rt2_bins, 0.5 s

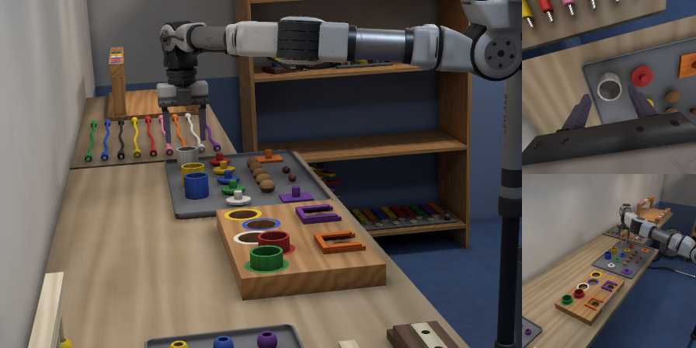R 809 -351 76, 0 1 -100, -100 0 0, 66. Base. Camera 920 1574 481, -14 -96 -25, -99 15 -5

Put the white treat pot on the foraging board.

0 128 128 107 128 128 128 102 128 128 128
